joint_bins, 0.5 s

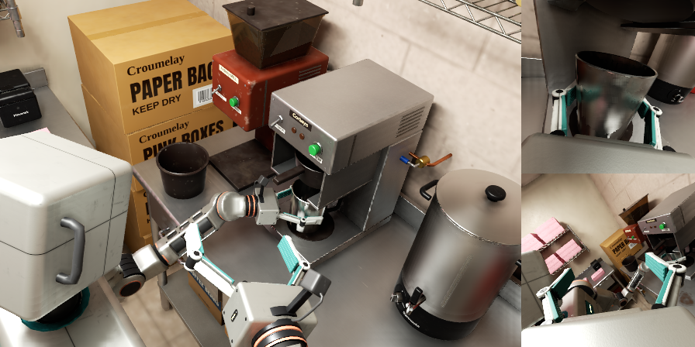R joints 76 52 -6 142 -95 72 37, 298 -118 558, 35 93 -7, 85 -35 -38, 144. L joints 25 3 -4 89 -148 43 -46, 784 163 110, 89 -45 -11, -45 -89 0, 108. Torso joints 332. Camera 16 -486 1092, 49 57 -66, 80 -60 6

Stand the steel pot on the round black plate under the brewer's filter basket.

128 128 128 128 128 128 128 255 132 127 127 119 133 123 125 174 128
